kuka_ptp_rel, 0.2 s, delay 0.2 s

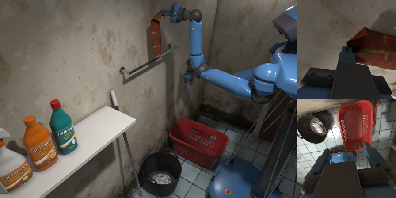R joints 0 48 65 0 -113 0, 682 -215 868, 0 0 -100, 0 -100 0, 94. L joints -8 86 86 -8 -82 -89, 746 150 1536, 100 -1 0, 0 0 -100, 3. Torso joints 554. Camera 12 1295 1776, 50 -68 -54, -81 -59 0

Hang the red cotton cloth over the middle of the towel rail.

L: PTP_REL {A1 0.35, A2 1.40, A3 -6.03, A4 0.18, A5 4.60, A6 0.55}
L: GRIP(0.4)
